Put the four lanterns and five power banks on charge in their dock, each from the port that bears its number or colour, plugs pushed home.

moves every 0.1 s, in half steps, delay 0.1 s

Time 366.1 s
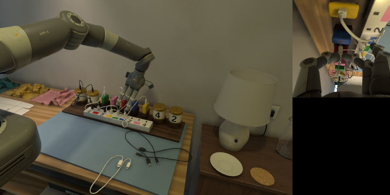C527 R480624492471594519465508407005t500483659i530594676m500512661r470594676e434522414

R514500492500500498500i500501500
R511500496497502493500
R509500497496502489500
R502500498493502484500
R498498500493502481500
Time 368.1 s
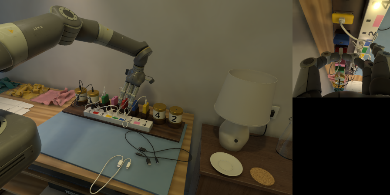C527 R483619490481597516465508407005t500483659i530595676m500512661r470595676e429519415

Ri500499500m500487493
hold
hold
R509500496504500499500
R518500493509500497500
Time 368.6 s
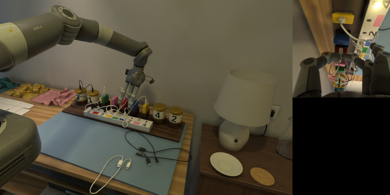C527 R483619490480597517465509407005t500483659i530594676m500512661r470595676e429518415

R519500493509500497500
R518500493509500497500
R511504496
R500506498
hold
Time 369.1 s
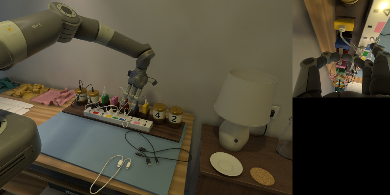C527 R487619489482596524465516408005t500483659i530594676m500512661r470595676e428516415

hold
R500500500
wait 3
R500500500
R498502500
R498504500498500500500
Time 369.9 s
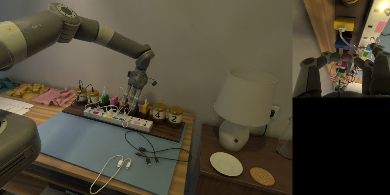C527 R487620489482596523465516408005t500483659i530594676m500512661r470595676e428517415

R498504502
R498504500
R498504500t500510495m500485491
R498504498t500511493m500483489
Rt500512493m500480488
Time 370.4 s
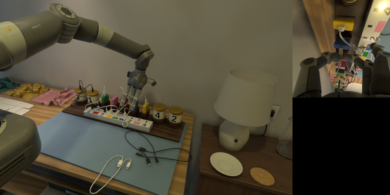C527 R486621489483596523465516408005t500484659i530594676m500512661r470595676e428517415

Rt500514492m500478486
Rt500515491m500476484
Rt500516490m500475483
hold
R500502498502500500500
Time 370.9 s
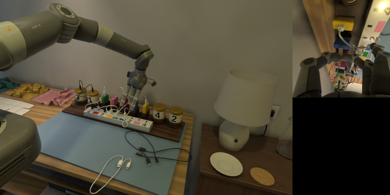C527 R486621488483596523465516407005t500484659i530594676m500512661r470595676e427517415

R500500498504500499500
R500500498
Rt500515491m500477485r500499500
R502502498t500512493i500498501m500482489r500497501
R500504498t500508495i500497501m500487492r500497501
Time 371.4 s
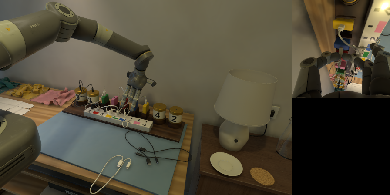C527 R486621488483595525466518408005t500484659i530594676m500512661r470594676e426516415

R500504500t500510494i500499501m500484490r500499501
R500504500t500511493i500501500m500482489r500501500
Rt500513492m500480487
Rt500514491m500478485
Rt500516490m500475483
R500502498502500500500e493508503
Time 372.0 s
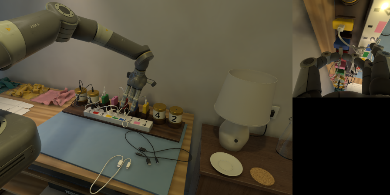C527 R486621488483595525466518408005t500484659i530594677m500512661r470594677e426516415

R501500496e490502500
Re496498499
R498502498t500515491m500477484
R498504498500500500500t500512493i500498500m500482488r500499500
R500506500i500499500m500482489
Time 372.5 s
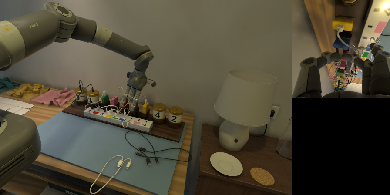C527 R486621488483595526466519408005t500484659i530594677m500512662r470594677e425516415

R500504500t500513493m500480487r500501500
R500504500500500500500t500514491i500502499m500477485
R500504500t500515490m500475483
Rt500516490m500474482
hold
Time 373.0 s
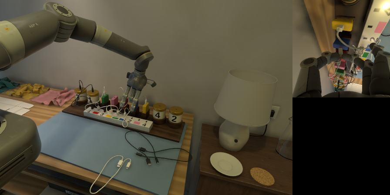C527 R486621487483595526466519408005t500484659i530594676m500512662r470594677e425516415

R502504502496500501500
R503504505493500503500
R503506505494500501500
R503506505495500495500
R503508505494502491500
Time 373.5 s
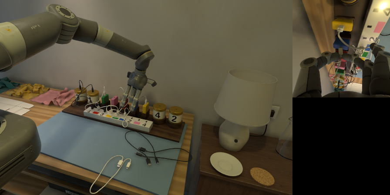C527 R486621488483596523466516407005t500484659i530594676m500512662r470594677e427518415

R503510505492504486500
R505510505491504484500
R504510503491502484500
R506514503491502484500
R506514501491502484500
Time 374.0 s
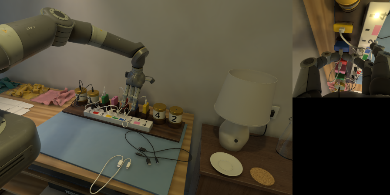C527 R487621489495599516466513407005t500484659i530594676m500512661r470594677e421520416

R500514502494502489500
R497514504
hold
hold
R500518502t500522485i500501500m500467475r500501499
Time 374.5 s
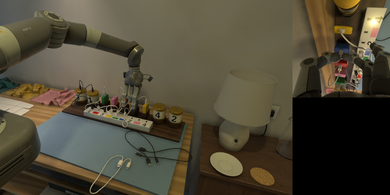C527 R488621489503599512465513407005t500484659i530594676m500512661r470594677e417522417

R498520502t500524483m500464472
R500522502t500524482m500464471r500500499
R500524502
R498528502i500499500
R498524502
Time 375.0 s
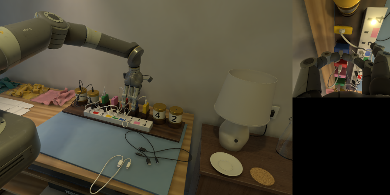C527 R488623489503599512465513407005t500484659i530595676m500512660r470594676e417523417

R496526501
R496528501
R493528503
R493530503
hold
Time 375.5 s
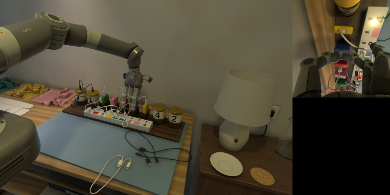C527 R488623489503599513465513407005t500483659i530594676m500512660r470594676e417523417

R498530502
R502530500
R504530499
hold
R502530500498500502500
hold
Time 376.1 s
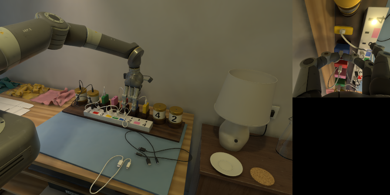C527 R488623489503599513465513407005t500483659i530594676m500512660r470594676e417524417

hold
R500524500t500522485i500503499m500467476r500503499
R498516502t500512492i500513493m500482488r500512494
R498508502t500498498i500525485m500502498r500522488
R498500502t500493499i500521487m500510500r500521487
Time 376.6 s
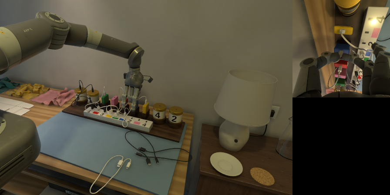C527 R488623489503599513465513407005t500483659i530602673m500512660r470601673e418523417

R509490497t500492500i500515490m500511501r500516489
R522478492i500509492r500511491
R530472489t500497500i500506495m500503501
R530470489
R519470493t500501500
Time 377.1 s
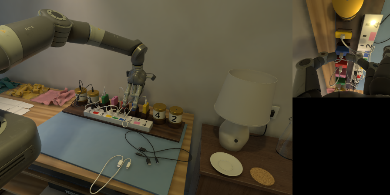C527 R493618487503599512465512407023t500476658i530624657m500522660r470624658e420521417

R507472497
R502484498
hold
hold
hold
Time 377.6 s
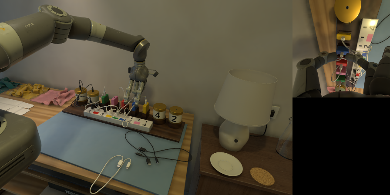C527 R495614487502599512465512407022t500477658i530625657m500522660r470624657e421518416

hold
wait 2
R501484492
R502466480498502500500
R503454458496506499500
R507452438492512501500
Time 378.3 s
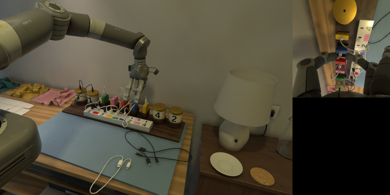C527 R495609483503599511464511407022t500477658i530625657m500522660r470624657e420515416

R510462421486518500500
R513480405482522499500
R512496397480526498500
R512504397478528498500e480502500
R514508397476530496500e481512503
